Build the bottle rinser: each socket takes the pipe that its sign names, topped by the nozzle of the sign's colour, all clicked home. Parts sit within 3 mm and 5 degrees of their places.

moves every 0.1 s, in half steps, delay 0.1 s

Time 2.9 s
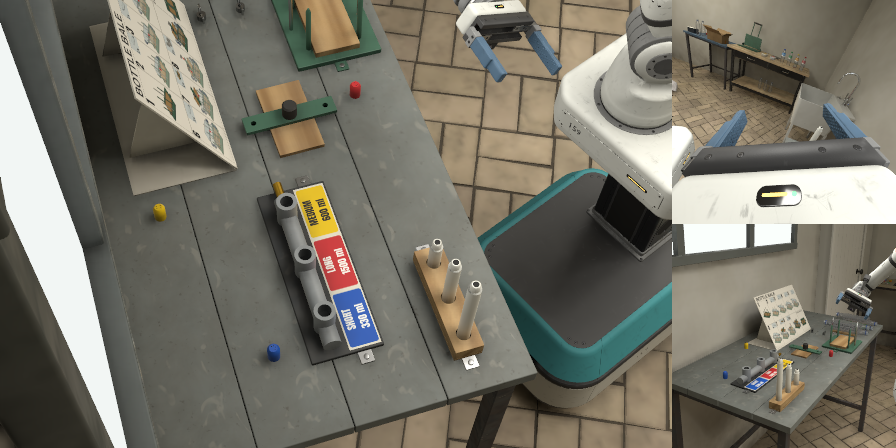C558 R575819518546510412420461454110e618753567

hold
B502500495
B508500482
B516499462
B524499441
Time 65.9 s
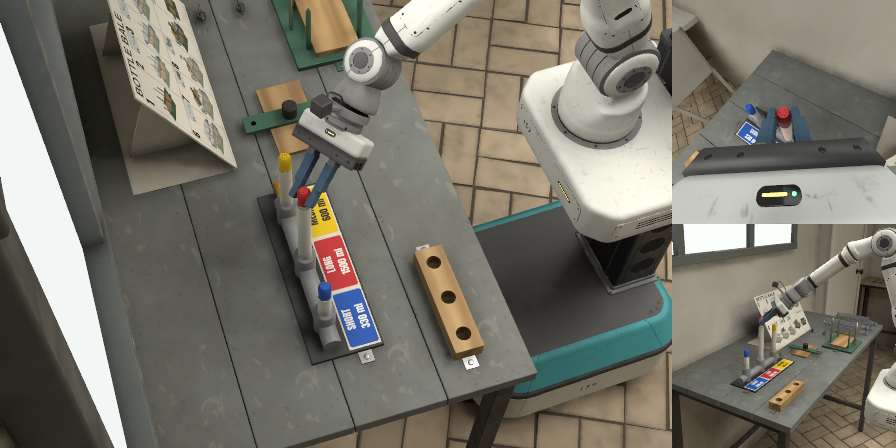C558 R488849478456566439419499558019e585758543

R500532500
R500536500506500496500
R500528500
hold
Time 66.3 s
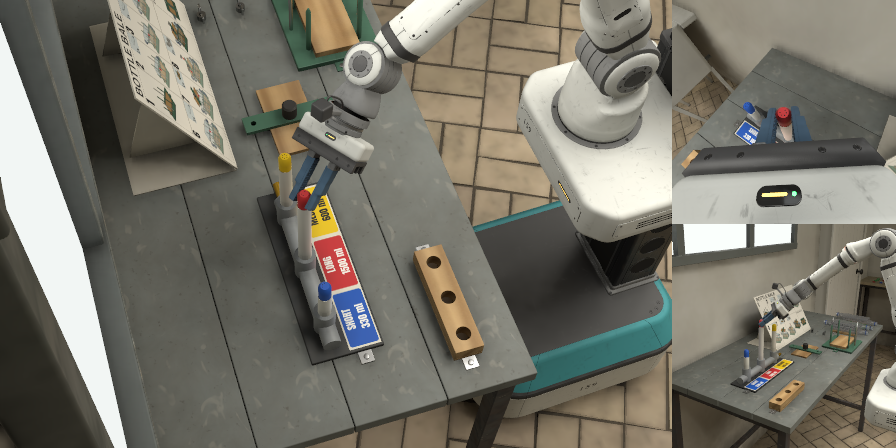C558 R488850478456566439419499558019e584758543

hold
R498522500
R500514500504500498500
R500506500502500498500
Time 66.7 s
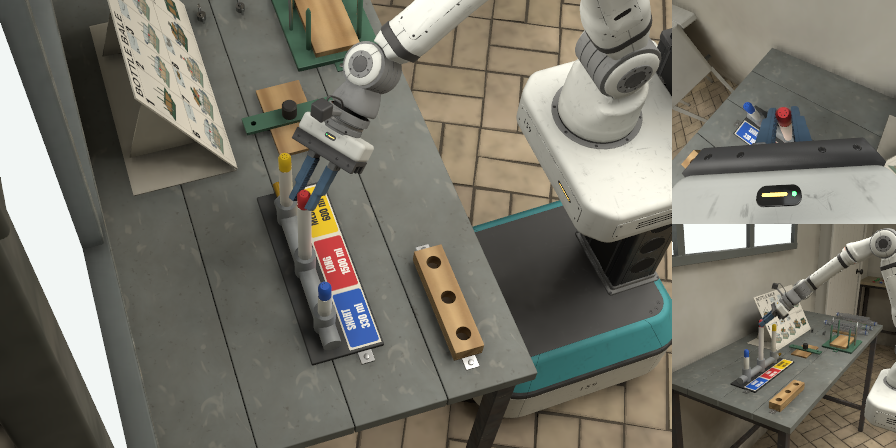C558 R488850478456566439419499558019e584758543

R500498500
R500498500500500500500
hold
hold
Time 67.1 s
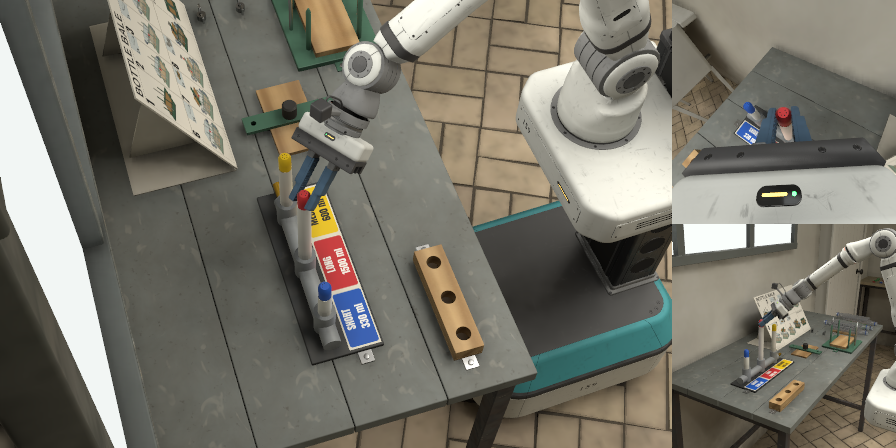C558 R488850478456566439419499558019e584758543

hold
hold
R500498500500500500526
hold
R500500500
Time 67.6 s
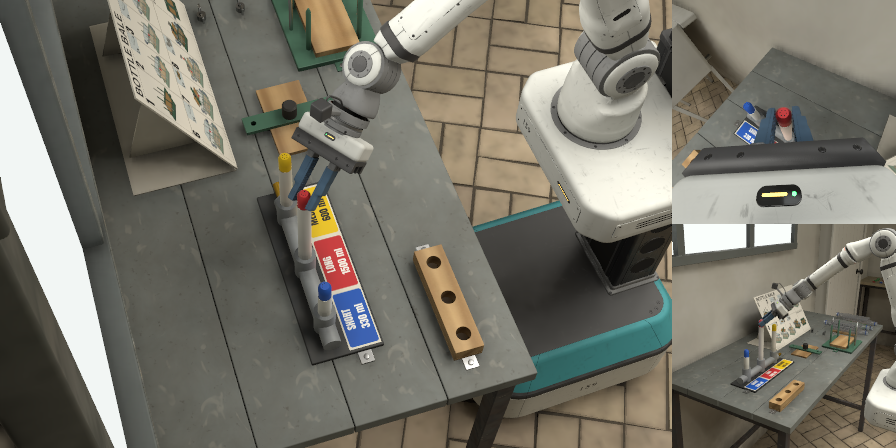C558 R488850478456566439419499558031e584758543

hold
hold
hold
R504496506500500500540
R507488510500500500540
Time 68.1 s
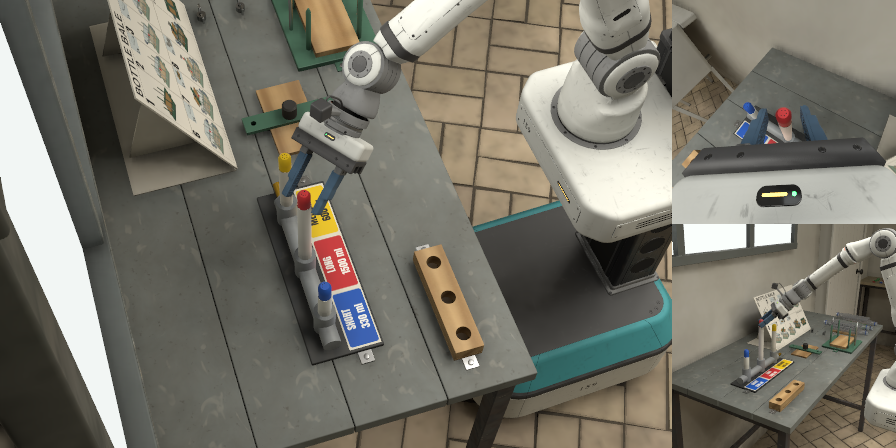C558 R488850478456566439419499558045e585758543

R513476519500500500540
R522466529500500500540
R531458540500500500540
R537450550500500500535
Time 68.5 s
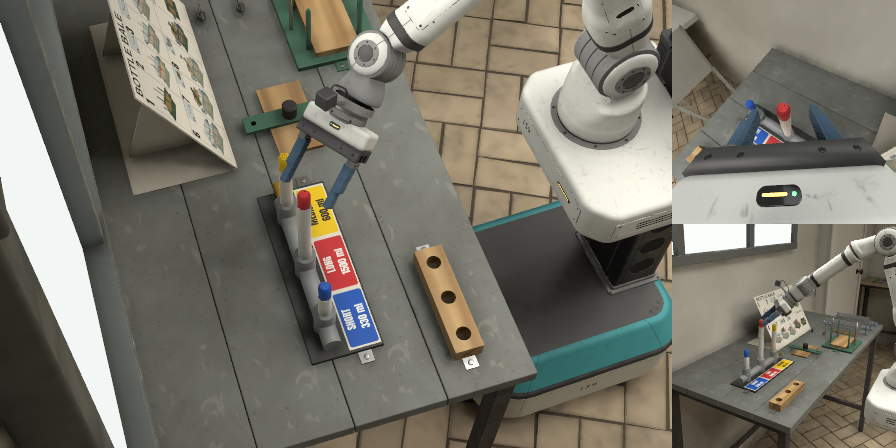C558 R491845483456566439419499558080e592755547

R542450557
R542454559
R538462552
R529470540
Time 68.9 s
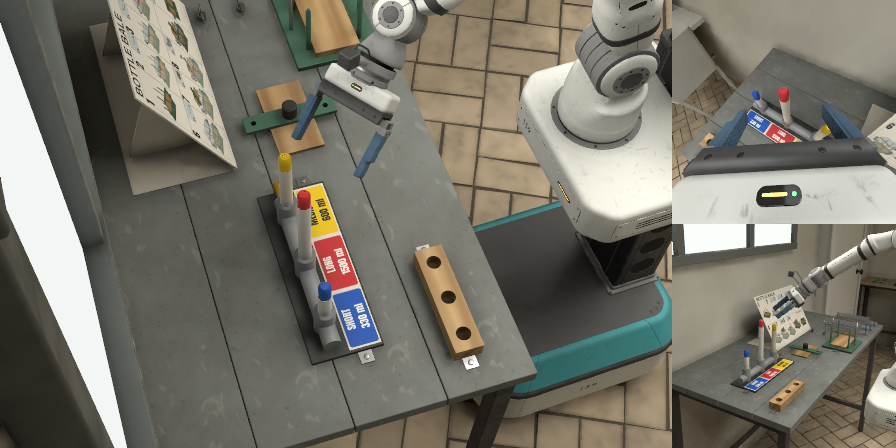C558 R499835494456566439419499558110e605752553

R520480525
R511488515
R505494508
hold
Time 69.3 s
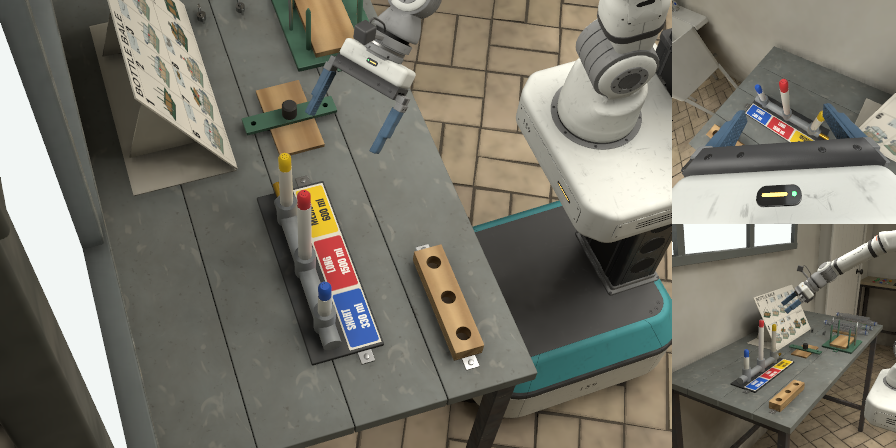C558 R503831499456566439419499558110e610751555

hold
hold
hold
hold
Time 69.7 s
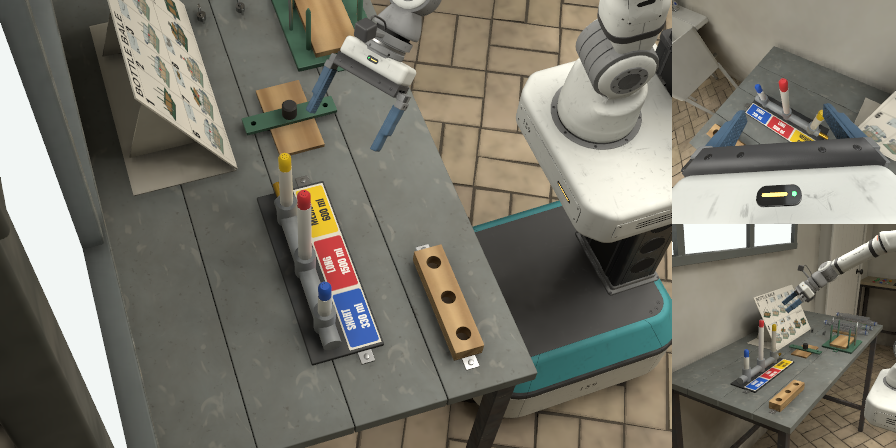C558 R503831499456566439419500558110e610751555

hold
hold
hold
hold
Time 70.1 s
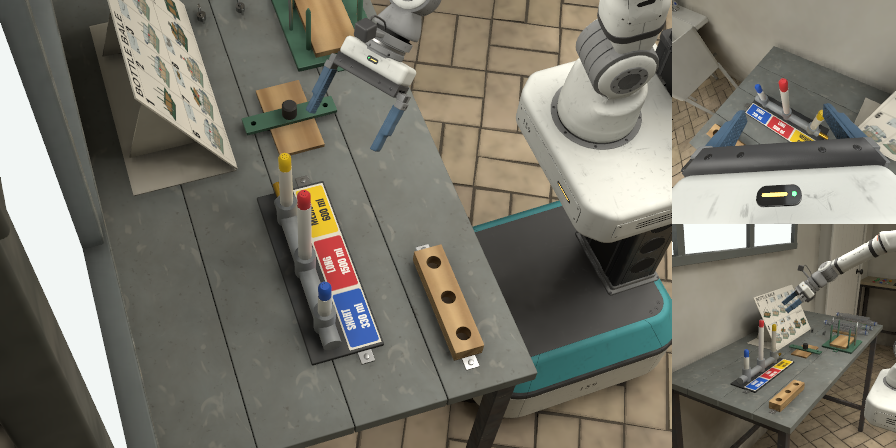C558 R503831499456566439419500558110e610751555

done
